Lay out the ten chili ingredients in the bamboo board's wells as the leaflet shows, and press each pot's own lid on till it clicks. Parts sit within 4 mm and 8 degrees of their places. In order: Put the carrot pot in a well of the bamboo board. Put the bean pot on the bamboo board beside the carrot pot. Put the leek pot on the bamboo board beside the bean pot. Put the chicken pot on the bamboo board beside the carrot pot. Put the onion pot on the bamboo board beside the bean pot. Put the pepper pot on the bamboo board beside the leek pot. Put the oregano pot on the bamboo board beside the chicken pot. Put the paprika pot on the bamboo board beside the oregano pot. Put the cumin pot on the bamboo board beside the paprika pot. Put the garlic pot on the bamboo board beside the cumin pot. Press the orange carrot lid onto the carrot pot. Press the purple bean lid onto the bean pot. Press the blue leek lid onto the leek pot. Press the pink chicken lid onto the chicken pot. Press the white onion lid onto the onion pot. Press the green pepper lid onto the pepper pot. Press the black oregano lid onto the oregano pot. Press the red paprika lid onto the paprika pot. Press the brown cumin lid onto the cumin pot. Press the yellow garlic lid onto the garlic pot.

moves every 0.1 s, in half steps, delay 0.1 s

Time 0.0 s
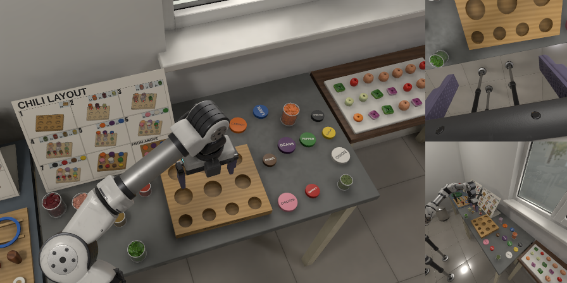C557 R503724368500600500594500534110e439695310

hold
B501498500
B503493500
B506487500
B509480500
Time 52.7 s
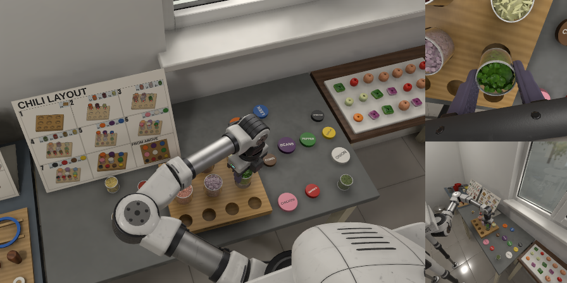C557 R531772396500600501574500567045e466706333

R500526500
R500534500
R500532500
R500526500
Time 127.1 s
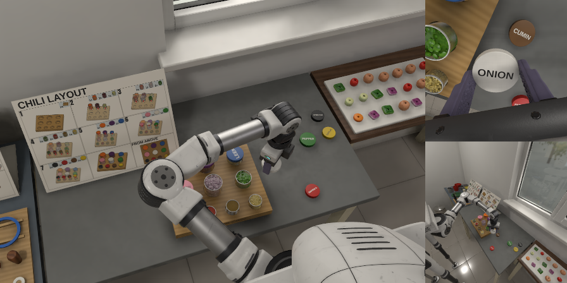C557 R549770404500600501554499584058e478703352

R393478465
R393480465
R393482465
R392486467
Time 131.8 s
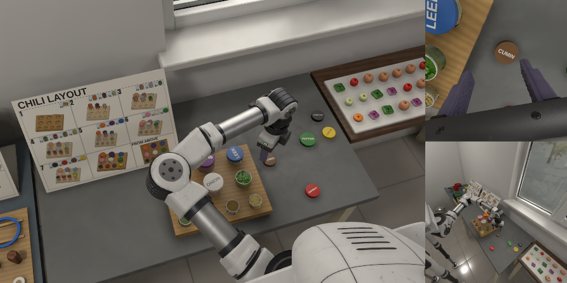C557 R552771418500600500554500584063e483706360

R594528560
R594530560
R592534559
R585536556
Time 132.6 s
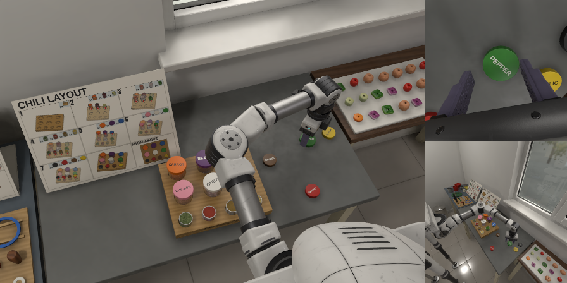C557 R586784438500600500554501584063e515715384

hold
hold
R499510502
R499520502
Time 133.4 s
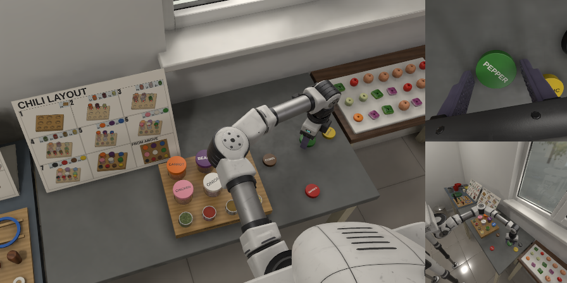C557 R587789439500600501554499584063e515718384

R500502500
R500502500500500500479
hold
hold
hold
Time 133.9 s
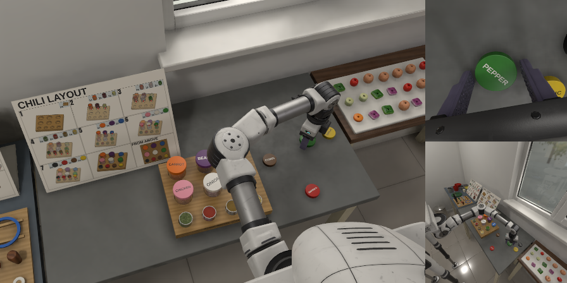C557 R587789439500600501554499584063e516718384

hold
hold
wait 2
R491488492
R477476484
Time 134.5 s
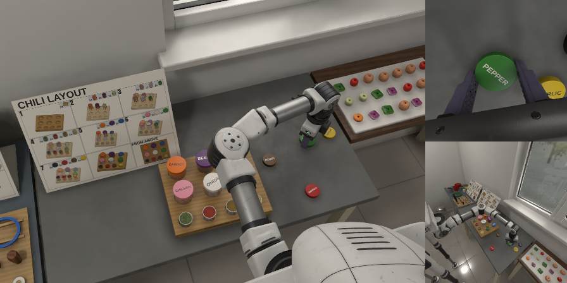C557 R587789439500600501554499584051e515718384

R453462467
R433456452
R420456442
R415460438
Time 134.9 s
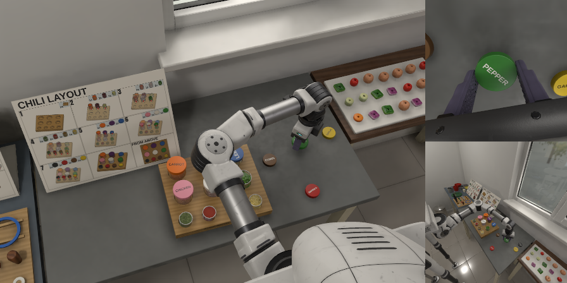C557 R576782432500600501554499584051e506714379

R414464437
R412464437
R412466437
R412468437
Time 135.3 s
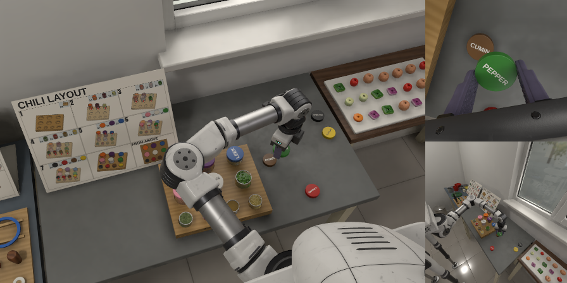C557 R559774419500600501554499584051e488707366

R412472437
R412474437
R414476437
R417482439
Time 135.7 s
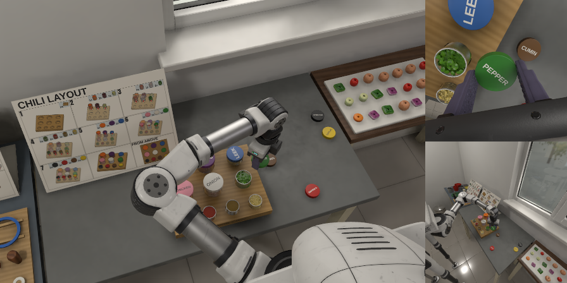C557 R541768406500600501554499584051e474704348

R435494453
R459504469
R480506485
hold
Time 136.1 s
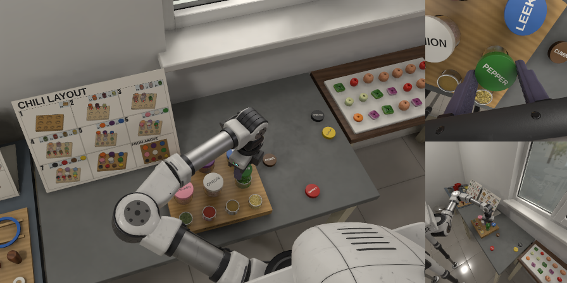C557 R529767397500600501554499584051e466703332

hold
hold
R508510497
R514520493
R514528493
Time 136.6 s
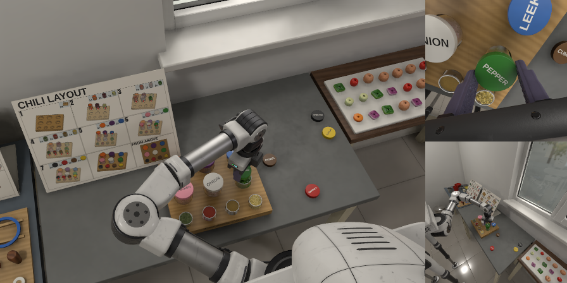C557 R529769397500600501554499584051e466704332

R505530498
R500526500
R500522500
R500518500
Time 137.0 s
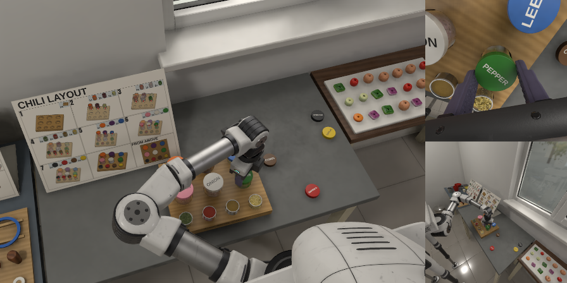C557 R531774396500600501554499584051e466706333

R500518500
R500516500
R500520500
hold
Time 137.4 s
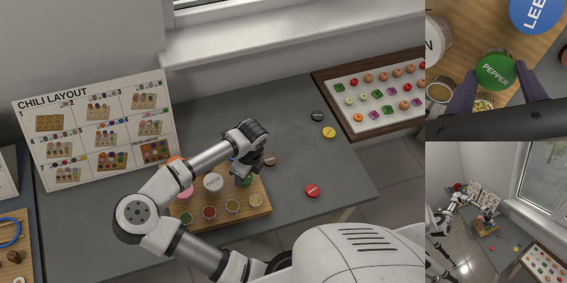C557 R531776396500600501554499584051e465707334

hold
R500510500
R500504500500500500514
R500502500500500500509
hold
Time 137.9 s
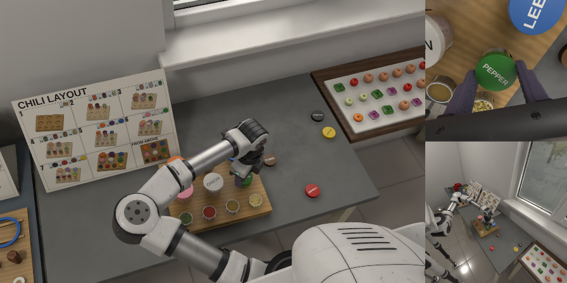C557 R531776396500600501554499584051e466707334

hold
hold
hold
hold
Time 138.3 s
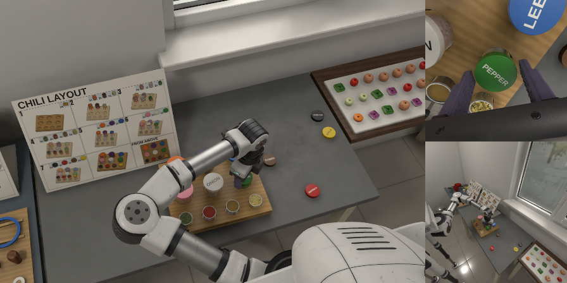C557 R531776396500600501554499584060e466707334

R500500500
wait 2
R500482500
R505466504500500500493
R524460525
R549468549
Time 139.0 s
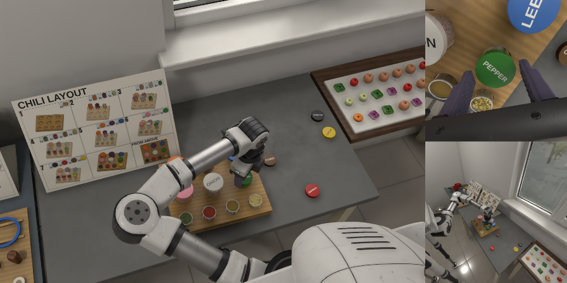C557 R531773396500600501554499584060e466706333

R570480571
R578494578
R582504583
R582508583
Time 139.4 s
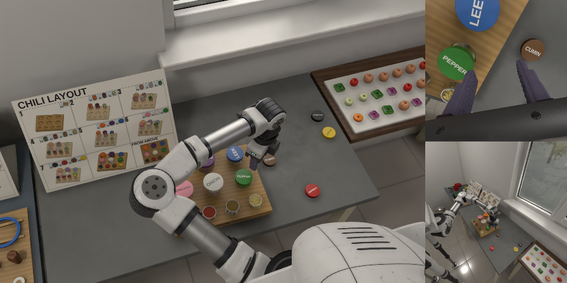C557 R543769409500600501554500584053e475704349

R581512585
R581516585
R583518585
R584520583
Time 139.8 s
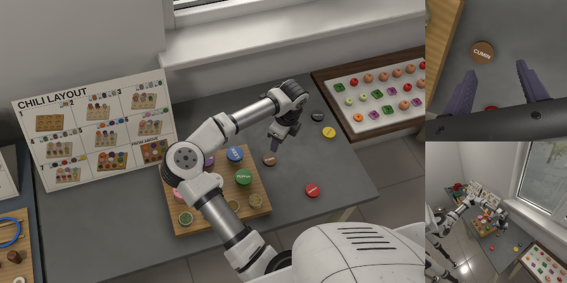C557 R560771426500600500554500584053e491706368

R582522583
R580524582
R580526584
R580528584
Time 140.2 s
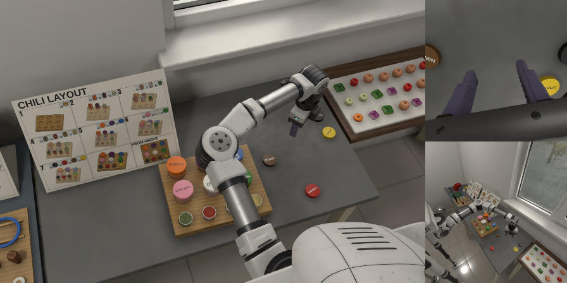C557 R577775442500600500554500584053e511711381

R579532581
R576532578
R557532559
R536528537
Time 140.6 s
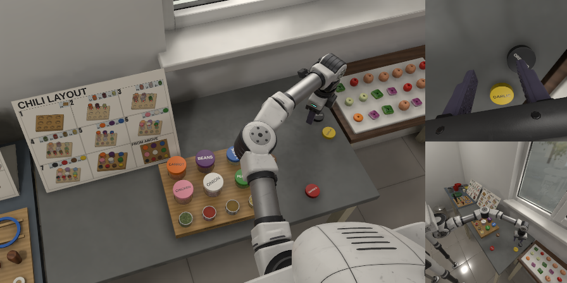C557 R593781459500600500554500584053e536718389

R516518520
hold
hold
hold
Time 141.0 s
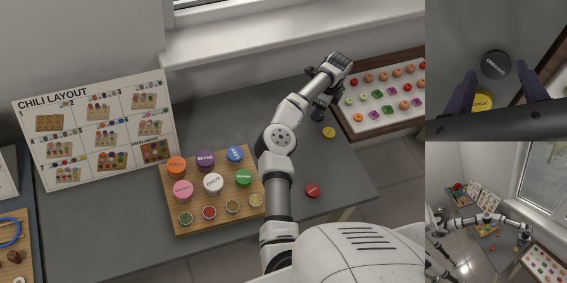C557 R598784464500600500554500584053e546722390

R497512501
R499522502
R500526500
R500520500
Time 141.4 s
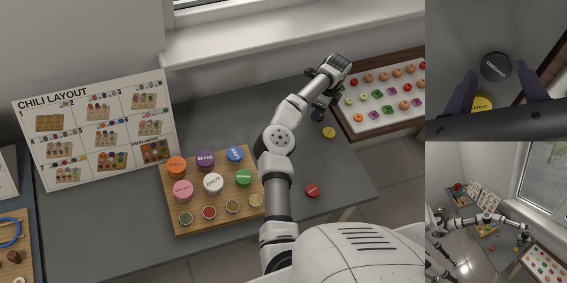C557 R598787464500600501554499584053e545723390

R498514499
hold
R500502500
hold
